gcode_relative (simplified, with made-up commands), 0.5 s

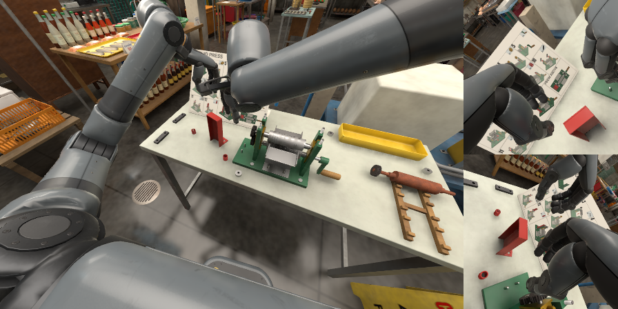R 517 116 1024, 6 -11 -99, 84 54 -1, 35, tips 17 21 124, 26 72 125, 6 72 125, -13 40 67. L 609 229 1040, 0 0 -100, -82 57 0, 30, tips 17 -24 123, 26 -70 125, 6 -70 125, -15 -69 121. Base. Head 14 50. Camera 124 19 1311, 62 16 -77, 25 -97 0

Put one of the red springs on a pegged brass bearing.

T1 G91 G1 X-13.6 Y27.2 Z-91.9 A-0.2 B-0.5 C0.1 S35.3
T2 G91 G1 X0.0 Y0.0 Z0.0 A0.0 B0.0 C0.0 S29.6
